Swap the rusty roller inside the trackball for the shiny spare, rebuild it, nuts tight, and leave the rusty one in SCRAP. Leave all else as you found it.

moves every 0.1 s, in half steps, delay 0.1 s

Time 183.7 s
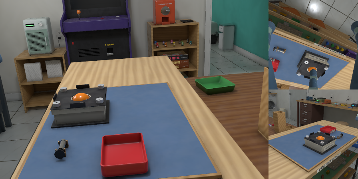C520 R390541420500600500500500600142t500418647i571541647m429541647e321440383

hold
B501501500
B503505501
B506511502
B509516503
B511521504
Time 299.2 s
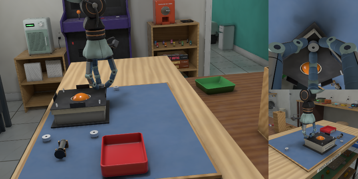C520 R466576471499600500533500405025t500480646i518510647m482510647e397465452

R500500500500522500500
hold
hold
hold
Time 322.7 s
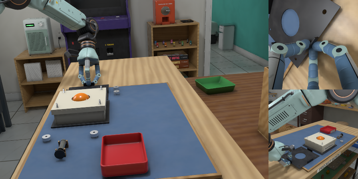C520 R447592521503580441493560580005t500484645i506505645m493505644e396501499

Rt500494501i510505502m490505502
Rt500498501i504502501m496502501
Rt500501500
hold
hold
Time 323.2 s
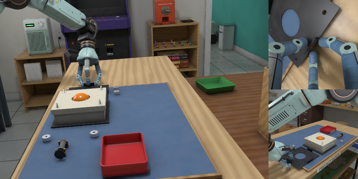C520 R447592521503580441493559580025t500479647i518510646m483510646e396501499

R500478500t500488500i511506500m487507501
R502452500t500476500i521512500m474515500
R502428498508500501500t500466500i529517500m470518500
R501414490516500502500t500464500i533519500m469518499
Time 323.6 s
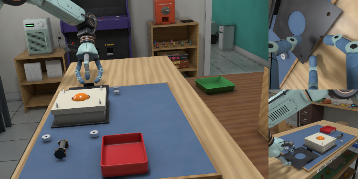C520 R447585521503581441493559581059t500462647i531518647m466519647e395498498

R502414466520500501500t500463499i534520499m469518499
R504430439522500501500t500477500i525514499m477513499
R507456414522500501500
R510482400522502501500t500494500
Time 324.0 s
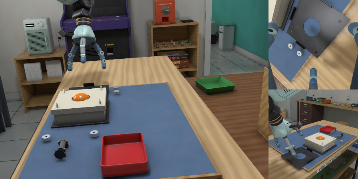C520 R448569511503589455493545589142t500422647i569540647m431540647e392478486

R509494396520502501500t500497500i501501500
R509498396521500503500
R510498400521500503500
R508498404520500501500
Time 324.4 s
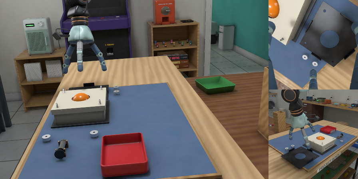C520 R450568489501596471492529595142t500418647i571541647m429541646e389463468

R508498416516500500500
R507500429514500500500
R505500443512500500500
R504500455508500501500
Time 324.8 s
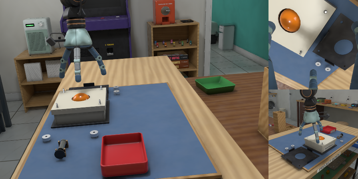C520 R451568472501599483492517598142t500418647i571541647m429541646e385457455

R503500463506500501500
R504500469506500501500
R502500469506500501500
R502502469506500499500
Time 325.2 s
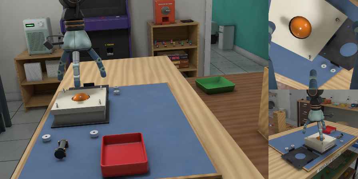C520 R452568464500599489492511599142t500418647i571541647m429541646e385455450

R502504469506500499500
R502506471506502501500
R503512473506502501500
R501514480504500499500
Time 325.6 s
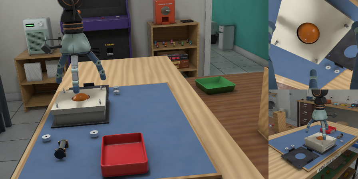C520 R452569458500600494493506600142t500418647i571541647m429541646e384454447

R501510490
hold
R500500500500500500500
hold
Rt500499499
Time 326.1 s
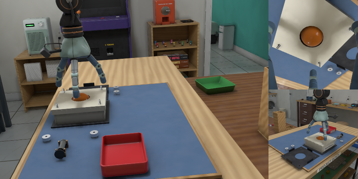C520 R452571456500600495492505600142t500418647i571541647m429541646e385455445

Rt500495497i504502498m496502498
Rt500486492i512507493m488507493
Rt500479485i519511486m480512486
Rt500479484i520511485m480512485
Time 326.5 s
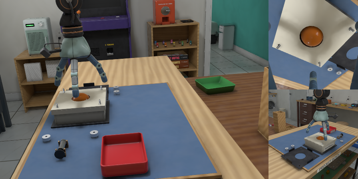C520 R452571456500600495492505600142t500409642i578545643m422545642e385455445

Rt500486488i514508488m486508488
hold
hold
hold
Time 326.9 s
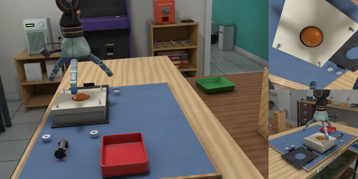C520 R452571456500600495492505600142t500391627i595555629m406555629e385455445

R500518498
R500538498
R502546498
R502546498
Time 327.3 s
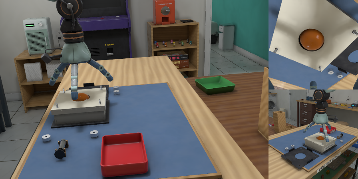C520 R452576455500600495492505600142t500391627i596555629m406554630e387456446

R500538500
R500528500
R498514500
hold
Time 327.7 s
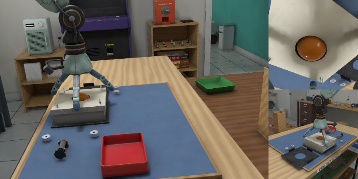C520 R452584455500600495492505600142t500391627i596555629m406554630e392460446

hold
R500500500
Rt500505504i495497503m505497503
hold
Rt500505504i495497503m505497503
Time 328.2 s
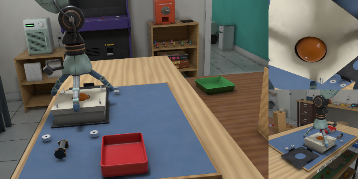C520 R452584455500600495492505600142t500392628i594554630m407554631e392460446

Rt500506505i495497503m505497503
Ri495497504m505497504
Rt500505504i495497504m505497504
Rt500505504i499500500m499500500
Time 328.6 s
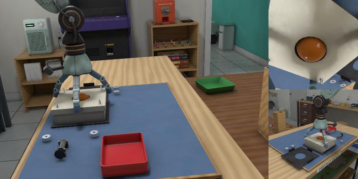C520 R452584455500600495492505600142t500399634i587550634m414550635e392460446

Ri501501499m499501499
Rt500504503
Rt500504503m499501499
Rt500504503
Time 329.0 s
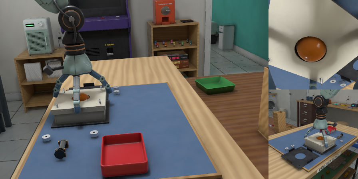C520 R452584455500600496492504600142t500404638i588550634m413550635e392460446

Rt500504503
Rt500504503
Rt500504502
Rt500500499i498499501m502499501
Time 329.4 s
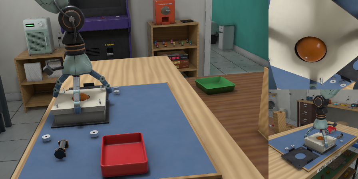C520 R452584455500600495492505600142t500409642i588550634m413550634e392460446

Rt500503501i493496504m506496504
R500498500t500504502i491495506m508495506
R500490500
R500480500m507497504
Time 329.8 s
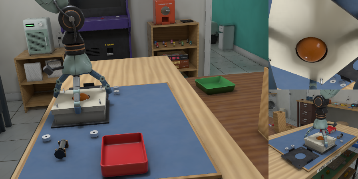C520 R452583455500600495492504600142t500412643i585549635m415548636e392460446

R500472500
R500468500
R500466500m506498503
R500472500
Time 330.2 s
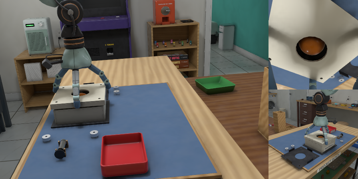C520 R452578455500600495492505600142t500412643i585548636m415548636e389457446

R500484500
hold
Ri494498503
hold
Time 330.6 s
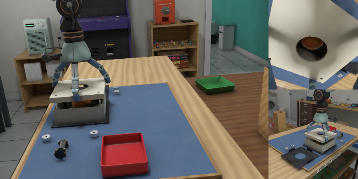C520 R452574455500600495492505600142t500412643i585548636m415548636e387456445

R502498500
R512496500
R525494503t500503501
R531496502
R531498502
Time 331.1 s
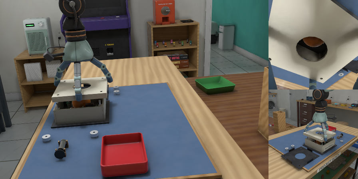C520 R455573456500600495492505600142t500412643i585548636m415548636e388457446

R531498502
R533498504
R537500503
R545500504
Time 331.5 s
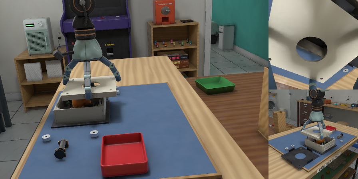C520 R462573456500600495492505600142t500412643i585548636m415548636e392460446

R561500504m507498504
R579500506
R592500509
R594502508
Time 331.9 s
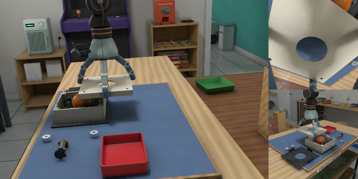C520 R475573457499600495492505600142t500412643i585548636m415548636e401468447

R596508508502500500500i493498504
R590518507
R567542504500498500500
R543564503
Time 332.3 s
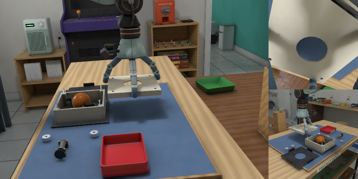C520 R496575459498600496492504600142t500412643i585548636m415548636e414487449

R520566501
R508558501
R502542500
R500530500
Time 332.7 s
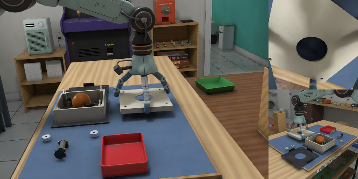C520 R501589459498600496492504600142t500412643i585549636m415548636e420501449

R500516500
hold
hold
R498500500t500502501i495498503m505499503
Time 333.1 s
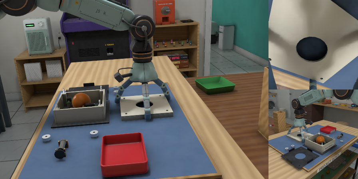C520 R502593459499600496492504600142t500412643i585548636m415548636e421503449

Rt500501500i498499501m502500501
Rt500499499i501501499m499500499
Rt500496498i503502498m497502498
Rt500494496i505503497m495503497
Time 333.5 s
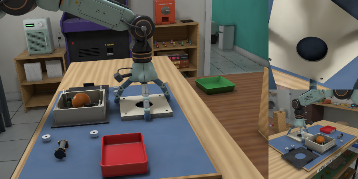C520 R501593459499600496492504600142t500412642i586549635m414549635e421502449

Rt500485489i509506494m491506494
Rt500487490i505504497m495503497
Rt500490492i501501499m499501499
R500498500
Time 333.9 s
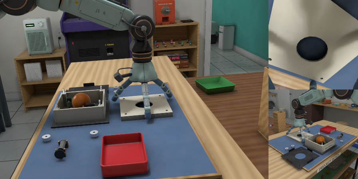C520 R501593459499600496492504600142t500397632i594554630m406554630e421502449

R500488500
R500478500
R500474500
R500474500
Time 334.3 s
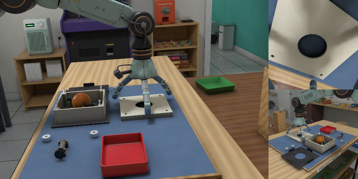C520 R501590459499600496492504600142t500395630i592553631m408553631e420501449

R500484500
hold
R500500500
hold
R500496500500502500500t500505505i494497504m506497504
R500478500500510500500t500511509i489494508m511494508
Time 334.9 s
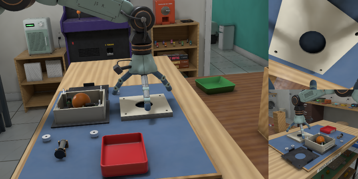C520 R501587459499600496492504600142t500395630i592553631m408553631e420499449

R498454500500518500500t500512509i489494508m511494508
R488432498502526500500t500512509i491495507m509495507
R469422496502532498500t500510507i489494508m511493508
R441440493502536498500t500510506i490494507m511494507
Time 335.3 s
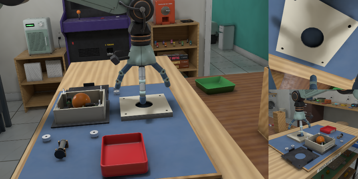C520 R500578459498600496505504600142t500407640i581547639m419547639e418494449

R414464493502538500500t500510504i490494505m511494505
R404484490502538502500t500508502i490494502m510494502
R404496490502538502500t500506501i490494501m510494501
R414500491500532500500t500504500i489494500m511494500
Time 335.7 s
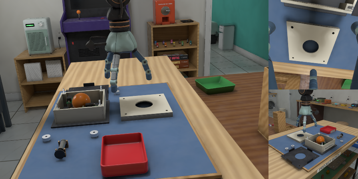C520 R484569457499600498532502595142t500420646i568540646m432539646e405473447

R427500493500526500500t500505500i490494500m510494500
R443500495500522502500t500510500i490494500m510494500
R455500496500518502500t500510500i490494500m510494500
R463500497502514502500t500509500i490494500m511494500
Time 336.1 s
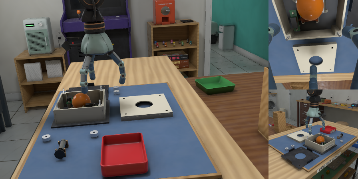C520 R467569456500600499552501585117t500428647i555532647m445532647e394461445

R467500496502512502500t500508500i490494500m510494500
R471502496500512502500t500508500i490494500m510494500
R471504498500512500500t500509500i491495500m504497500
R471504498500510500500t500510500i496497500m504497500
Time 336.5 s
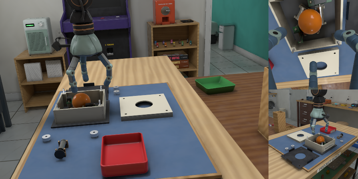C520 R460569455499600500561501579090t500440647i543525647m457525647e389457444

R471506498500510500500t500510500i497498500m504498500
R475512497500512500500t500509500
R479516497500510502500t500500499i496498500m503498500
R488510498500506502500t500503500i492496499m508496499
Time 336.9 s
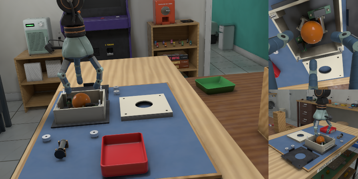C520 R454571455500600500567500574074t500452647i538522647m462522647e386455444

Rt500502500i498499500m502499500
Rt500507500i496498499m505497499
Rt500503500i504502500m496502500
R502502502
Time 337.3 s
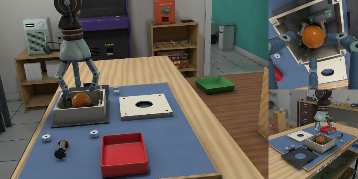C520 R452572454499600500569501572065t500455647i533519646m467519646e386455444

R502518500
R500534500500500498500
R500540500
R500538500
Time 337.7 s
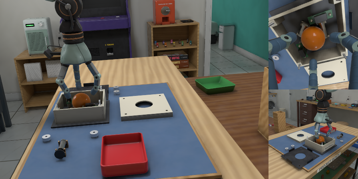C520 R452576454499600500569501572069t500457647i537521646m463521646e388456444

R500534500
R500524500
R500514500
hold
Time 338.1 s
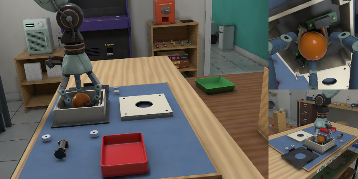C520 R452583454500600500569500572069t500457647i537521646m463521646e391459445

hold
hold
Rt500505500i496498500m504498500
hold
Rt500505500i496498500
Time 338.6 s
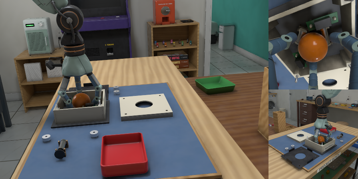C520 R452583454500600500569500572066t500459647i535520646m464521646e392459445

Rt500505500i496498500m504498500
Rt500505500i496498500m504498500
Rt500505500i496498500m504498500
Rt500499500i496498500m504498500
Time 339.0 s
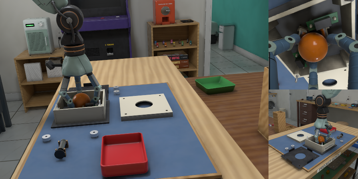C520 R452583454500600500569500572056t500464647i531518646m469518646e392459445

Ri501500500m504498500
Rt500505499i497498499m503498499
Rt500509498i492495498m507496498
Rt500512497i488493496m511494496
Rt500510497
R500490500
R500472500i489494497
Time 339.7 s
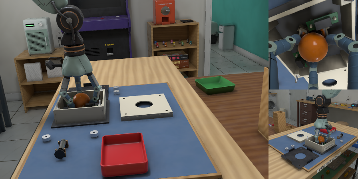C520 R452583454500600500569500572052t500466647i530517646m471517646e392459445

R504450499
R514432500
R535434504
R563452506
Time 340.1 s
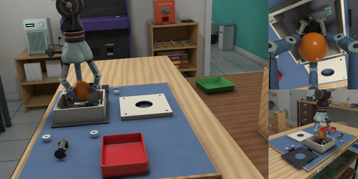C520 R455572454500600500569500572052t500466646i530518646m471517646e387456444

R588476509
R600492510
R604498509
R606500511
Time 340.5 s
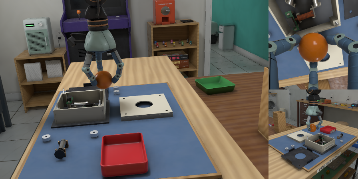C520 R474567456499600500569501572052t500466646i530518646m471517646e396463445

R604504511
R600512510
R582532508
R555556505
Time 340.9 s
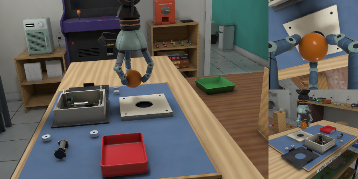C520 R496569458499600500569501572052t500466646i530518646m471517646e412482447

R531566502
R512562500
R502550502
R500536500
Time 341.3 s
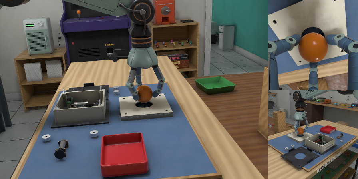C520 R502583459499600500569501572052t500466646i530518646m471517646e419496448

R500522500
R500508500
hold
hold
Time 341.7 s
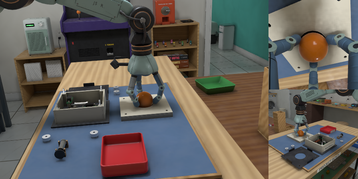C520 R502587459500600500569500572052t500466646i530518646m471517646e420498448

R500500500t500507499i491495498m508496498
Rt500502499i497498499m503499499
Rt500499500i501501500m499500500
R500500500500498500500t500497500i503502500m497501500
Rt500495500i504502500m496502500
Rt500492500i506503500m493504500
Rt500494500m495503500
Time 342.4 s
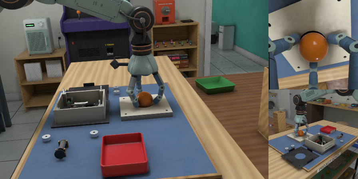C520 R502587459500600500569500573059t500462647i532519646m468519646e420498448

Rt500497500
R500498500
R500482500
R500464500
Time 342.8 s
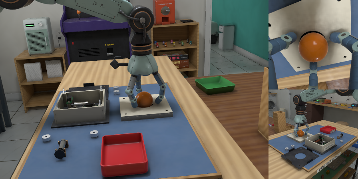C520 R502587459500600500569500573069t500457647i537522646m464522646e420498448

R500454500
R500456500
R500474500
hold
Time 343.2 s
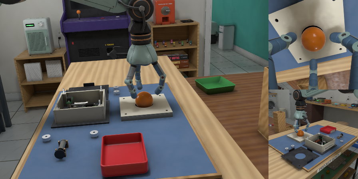C520 R502578459500600500569500573069t500457647i537522646m464522646e418495448

R500500500
hold
R498496500500498500500t500506500i495497500m504497500
R490478497500488500500t500512500i490494500m510494500
R477460493500476500500t500512500i490494500
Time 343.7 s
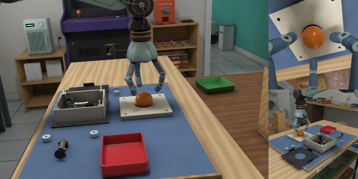C520 R502577459500600500568500573068t500458647i536521646m464521646e418494448

R458462487500470500500t500512500i490494500m510494500
R443476483500468500500t500510500i490494500m509494500
R435488480500466500500t500505500i496497500m503498500
R429496479500464500500t500504500i496497500m504498500
